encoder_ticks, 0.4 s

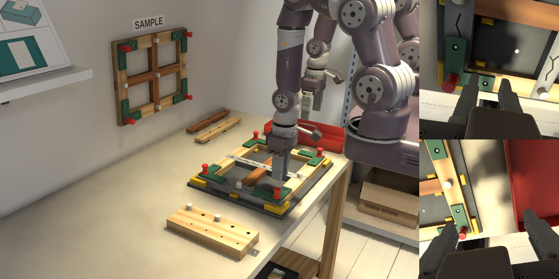R joints 4 26 16 125 0 13 -4, 355 -212 147, 0 0 -100, 0 -100 0, 94. L joints -14 24 41 116 16 -2 -2, 303 129 73, 0 1 -100, 0 -100 -1, 30. Torso joints 778. Base. Camera -126 1135 647, 51 -76 -40, -83 -56 2
2097,2338,2235,3470,2046,2197,2001,94,1887,2323,2518,3371,2229,2030,2028,30,778,0,0,2048

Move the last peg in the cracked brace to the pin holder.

2097,2339,2236,3469,2048,2197,1999,94,1672,2358,2489,3342,2330,2055,2143,30,778,0,0,2048
